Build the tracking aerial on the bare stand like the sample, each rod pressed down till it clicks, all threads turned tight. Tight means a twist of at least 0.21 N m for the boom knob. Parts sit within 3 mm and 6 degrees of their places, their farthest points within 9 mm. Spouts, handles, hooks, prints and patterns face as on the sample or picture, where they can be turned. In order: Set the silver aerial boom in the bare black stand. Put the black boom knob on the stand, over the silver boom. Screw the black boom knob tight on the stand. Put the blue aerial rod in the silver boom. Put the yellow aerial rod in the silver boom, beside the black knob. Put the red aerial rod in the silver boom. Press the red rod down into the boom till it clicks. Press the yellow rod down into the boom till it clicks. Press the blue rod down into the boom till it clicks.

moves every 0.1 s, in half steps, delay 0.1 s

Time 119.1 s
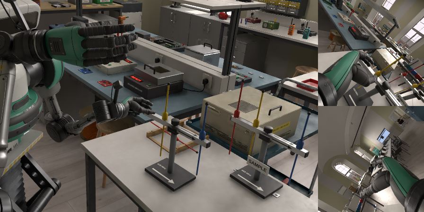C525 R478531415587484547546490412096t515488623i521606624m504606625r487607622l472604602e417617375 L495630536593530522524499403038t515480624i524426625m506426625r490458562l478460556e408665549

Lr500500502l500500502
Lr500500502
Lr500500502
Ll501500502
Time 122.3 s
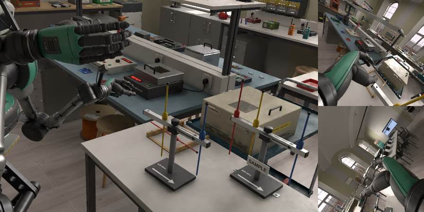C525 R473531420579484560559490420096t515488623i521606624m504606625r487607622l472604602e419617372 L478625563587537533529516406039t515480624i524426625m506426625r490460566l478461560e382664551

L525570582525514524500
L525580575524514525500
L524584569524514525500
L526588563524514525500e468472549
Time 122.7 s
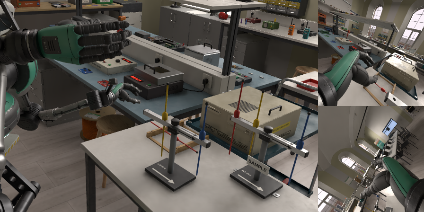C525 R473531420579484560559490420096t515488623i521606624m504606625r487607622l472604602e419617372 L484641580583546532515536408039t515480624i524426625m506426625r490460566l478461560e371659563

L527590559523512527500e483472545
L527592553523512529500e496476538
L527592545523512529500e504482530
L529586537523512529500e514484523
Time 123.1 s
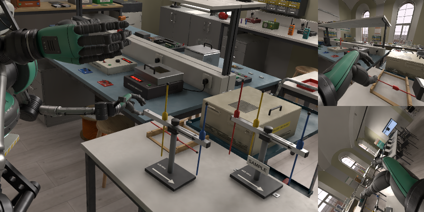C525 R473531420579484560559490420096t515488623i521606624m504606625r487607622l472604602e419617372 L490660591575557533498553415039t515480624i524426625m506426625r490460566l478461560e369654571

L531580531523512529500e524488517
L533574524523512529500e532490513
L534570518520510531500e540494507
L540558511520510533500
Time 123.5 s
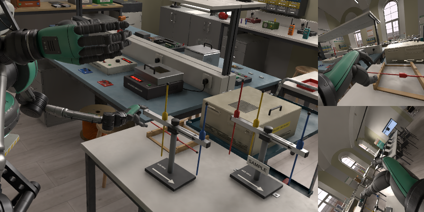C525 R473531420579484560559490420096t515488623i521606624m504606625r487607622l472604602e419617372 L497677597565566538478564426039t515480624i524426625m506426625r490460566l478461560e376652574

L543552504520510533500
L547540496518508532500
L550530491518508532500
L557516483517510534500
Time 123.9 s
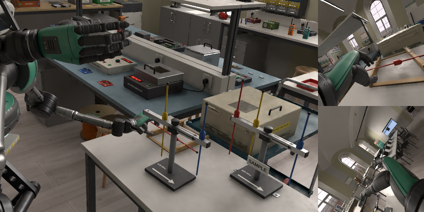C525 R473531420579484560559490420096t515488623i521606624m504606625r487607622l472604602e419617372 L507686597550574545458566437039t515480624i524426625m506426625r490460566l478461560e388652571

L563506476516510533500
L573490469514508533500
L578482466514506533500
L570490472509504521500
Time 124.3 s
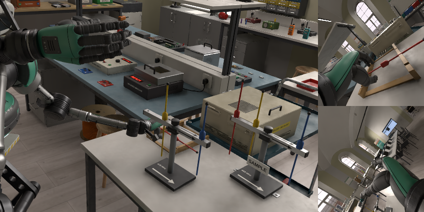C525 R473531420579484560559490420096t515488623i521606624m504606625r487607622l472604602e419617372 L521686591533580551439559447039t515480624i524426625m506426625r490460566l478461560e405650564

L555504482
L529508494
L509502498
hold
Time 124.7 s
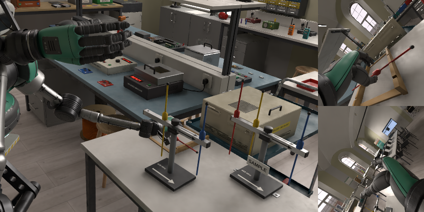C525 R473531420579484560559490420096t515488623i521606624m504606625r487607622l472604602e419617372 L529687589530580551437557448039t515480624i524426625m506426625r490460566l478461560e413647559

hold
L505514512500500500500t500497500i500502500m500502500
L509528521t500495500i500504500m500504500
L508530517t500495500m500504500
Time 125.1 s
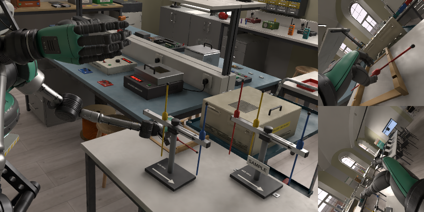C525 R473531420579484560559490420096t515488623i521606624m504606625r487607622l472604602e419617372 L530689591531580551437557448034t515478624i524428625m506428625r490460566l478461560e415646558

L502526509t500496500i500504500m500504500
L499514502502500501500t500496500i500504500m500504500
L498506499t500496500m500504500
L500500500500500500500t500496500i500504500m500504500
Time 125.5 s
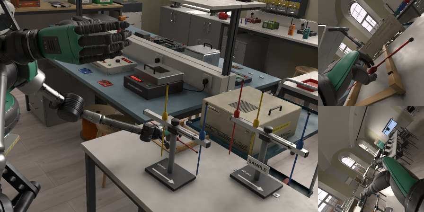C525 R473531420579484560559490420096t515488623i521606624m504606625r487607622l472604602e419617372 L530693592530580552436558449024t515472624i524433625m506434625r490460566l478461560e417646556

Lt500496500i500504500m500504500
Lt500496500i500504500m500504500
Lt500501500i500504500m500499500
Lt500496499i500501500m500501499l501500499
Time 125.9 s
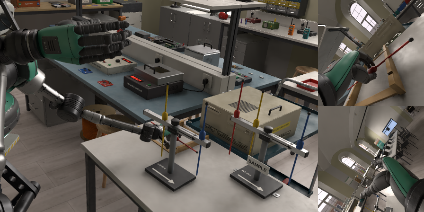C525 R473531420579484560559490420096t515488623i521606624m504606625r487607622l472604602e419617372 L530693592530580552436557448019t515470625i524437625m506436625r490460566l478461560e417646557

Lt501491497i499502499m500504498r500500497l501499498
Lt501487496i499504498m500506498l501500497
Li499505498r500500497l501500497
Li499506498m500506498r500500497l501500497
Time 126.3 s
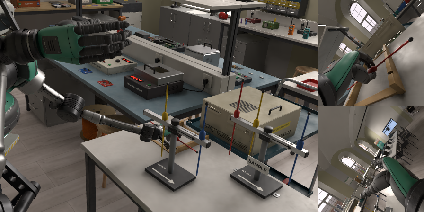C525 R473531420579484560559490420096t515488623i521606624m504606625r487607622l472604602e419617372 L530693592530580552436557448017t515468624i524436625m507436625r490460563l479461557e417646557

L502500501r500500497
Lr500500497l500500498
Lm499506498r500499497l500500498
hold
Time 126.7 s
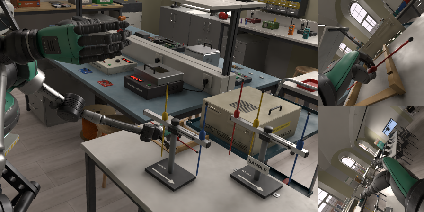C525 R473531420579484560559490420096t515488623i521606624m504606625r487607622l472604602e419617372 L530693592530580552436557448017t515468624i523436625m506436625r490460559l479461554e417646556

Lr500499497l500499498
L485492500t501490497i499505499
L460478501t501491498m500505499r500499498e451516540
L430474505t501492498i500504499l500499499
L407480507499498498500r500499499
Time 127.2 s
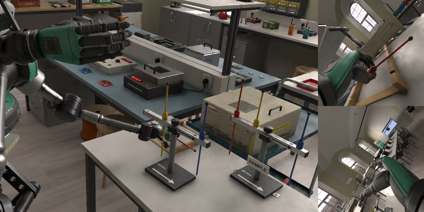C525 R473531420579484560559490420096t515488623i521606624m504606625r487607622l472604602e419617372 L525690592530580552436558448017t515469624i523437625m506436625r490459557l479460552e408649563

L392484507494498492500t500492498m500504498r499499499l500499499
L388482506487496486500r499499499
L395470504485492481500i499503499
L406458501482490474500r500499500e405486542
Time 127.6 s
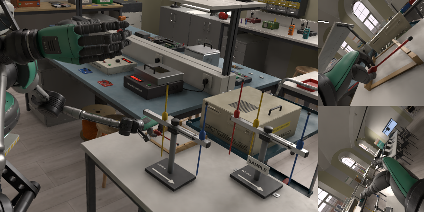C525 R473531420579484560559490420096t515488623i521606624m504606625r487607622l472604602e419617372 L502686594536581547442559444017t515469624i524437625m506437625r490458556l478459551e384650575

L423444499479490471500
L443434494477490471500
L463424492477488471500t500492498m500503499
L479418488479488471500e473500499
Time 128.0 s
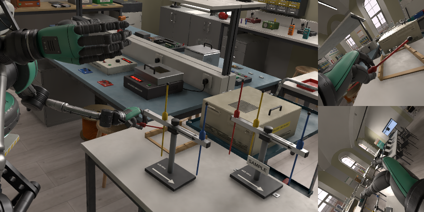C525 R473531420579484560559490420096t515488623i521606624m504606625r487607622l472604602e419617372 L488674592550578538459560431017t515469624i523437625m506437625r490457556l478459551e370648580

L492410485479490471500e489504495
L503404482479490471500e505510491
L512400479480490469500e523514486
L517398476479490471500e536516481
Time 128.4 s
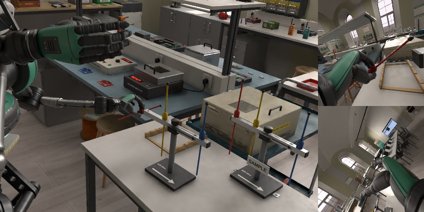C525 R473531420579484560559490420096t515488623i521606624m504606625r487607622l472604602e419617372 L487654588563571530477555420018t515469624i523437625m506436625r490457556l478459551e370649578

L522398475479492471500e549516481
L525400472481492472500e560514477
L525400470482492474500e569510476
L528400468482492474500e577504472
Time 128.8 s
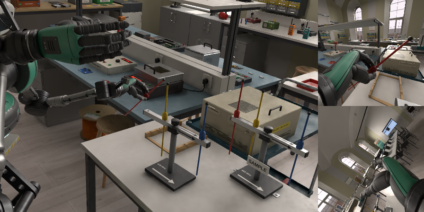C525 R473531420579484560559490420096t515488623i521606624m504606625r487607622l472604602e419617372 L492632582576561525493545411018t515469624i523437625m506436625r490457556l478459551e383652573

L526402468480492474500e581500469
L524402465480492474500e584494466
L523402463481492472500e586488462
L520402460481492472500e585482457
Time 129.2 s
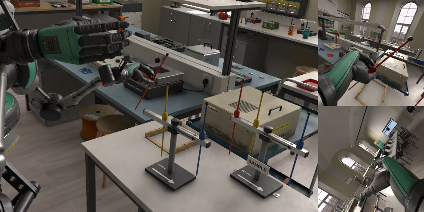C525 R473531420579484560559490420096t515488623i521606624m504606625r487607622l472604602e419617372 L498610575585548522506531405018t515469624i523437625m506436625r490457556l478459551e401651566

L513408454481492472500e581478454
L506412450479492471500e574476452
L496424449479490471500e560480450
L482440447480490469500e543486452
